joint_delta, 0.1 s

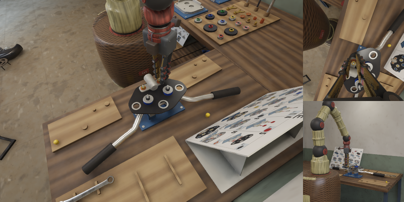R joints 2 -7 35 115 0 37 61, 432 -11 991, 0 0 -100, 89 45 0, 18. Torso joints 245. Camera 807 -197 1422, -54 20 -82, 43 90 -7

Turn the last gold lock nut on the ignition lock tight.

R503499501502498500268500
